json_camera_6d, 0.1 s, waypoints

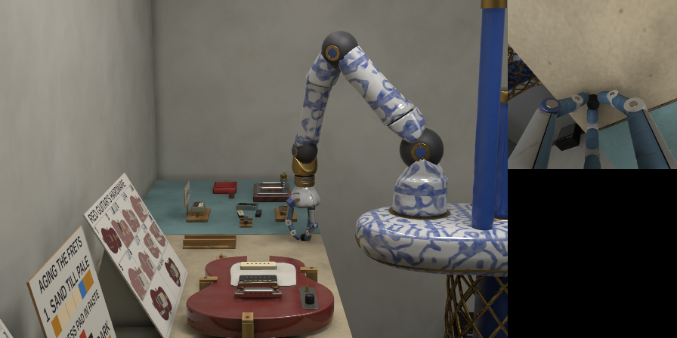R 149 194 2110, 1 98 18, -50 -15 85, 17, tips 0 -15 147, 15 9 147, -15 9 147. Base. Camera 600, -1 -98 -19
{"arm": {"position": [0.149, 0.194, 2.110], "rotation": [-0.864, 0.101, -0.493, -0.503, -0.154, 0.850], "gripper": 0.017, "thumb": [0.000, -0.015, 0.147], "index": [0.015, 0.009, 0.147], "middle": [-0.015, 0.009, 0.147]}, "base": [0.000, 0.000, 0.000]}

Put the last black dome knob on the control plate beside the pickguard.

{"arm": {"position": [0.149, 0.194, 2.110], "rotation": [-0.858, 0.102, -0.504, -0.514, -0.154, 0.844], "gripper": 0.001, "thumb": [0.000, -0.011, 0.147], "index": [0.012, 0.006, 0.147], "middle": [-0.012, 0.006, 0.147]}, "base": [0.000, 0.000, 0.000]}
